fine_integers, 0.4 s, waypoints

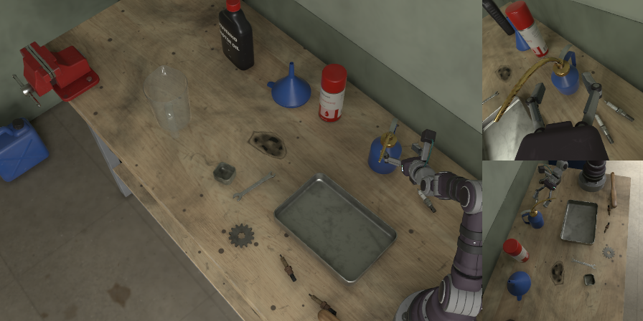R 389 65 141, 81 22 -54, 26 -96 1, 66. Camera -372 310 1278, 53 10 -84, 8 -99 -6
38864,6464,14130,-26339,-3610,-14410,6593

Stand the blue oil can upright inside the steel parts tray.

43812,7902,10926,-26401,-3512,-14403,6593
